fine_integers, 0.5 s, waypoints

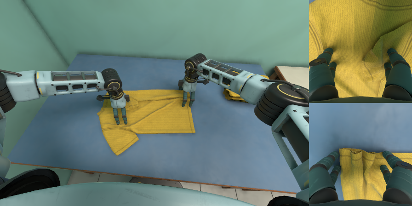R 567 -118 18, 0 0 -100, -99 -14 0, 94, tips 18 -55 131, 19 56 131, -19 56 132, -19 -56 132. L 446 201 16, 0 0 -100, 99 14 1, 112, tips 18 66 131, 19 -66 131, -19 -66 131, -19 66 131. Base. Head 6 56. Camera 124 7 590, 55 5 -83, 10 -100 0
56689,-11837,1773,23698,-20590,-21,9426,1821,-5494,13130,1857,5552,13148,-1857,5562,13171,-1857,-5631,13156,44592,20098,1587,20591,23720,104,11170,1844,6596,13088,1857,-6635,13060,-1857,-6610,13068,-1857,6592,13102,0,0,0,975,9783

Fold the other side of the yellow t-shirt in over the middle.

56181,-11844,4398,23712,-20600,3,5521,1825,-3339,13102,1857,3501,13110,-1857,3595,13127,-1857,-3627,13128,44589,20088,1452,20622,23756,18,11150,1803,6525,13157,1857,-6704,13104,-1857,-6607,13114,-1857,6383,13183,-2,-2,0,966,9778
